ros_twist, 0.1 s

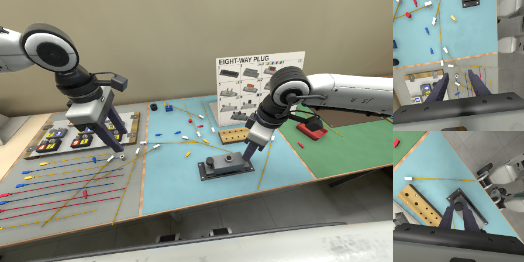R 363 -212 83, 0 0 -100, -73 68 0, 25. L 420 210 147, 0 0 -100, -100 -7 0, 61. Base. Head -6 50. Camera 147 -8 485, 64 -6 -76, -10 -100 0

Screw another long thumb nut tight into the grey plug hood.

right_twist: {linear: {x: 0.004, y: -0.001, z: -0.006}, angular: {x: 0.00, y: 0.00, z: -1.82}}
right_gripper: {position: 0.000}
left_twist: {linear: {x: 0.000, y: 0.000, z: 0.000}, angular: {x: 0.00, y: 0.00, z: 0.00}}
left_gripper: {position: 0.061}
cmd_vel: {linear: {x: 0.000, y: 0.000}, angular: {z: 0.00}}
head: {pan: 0.00, tilt: 0.00}
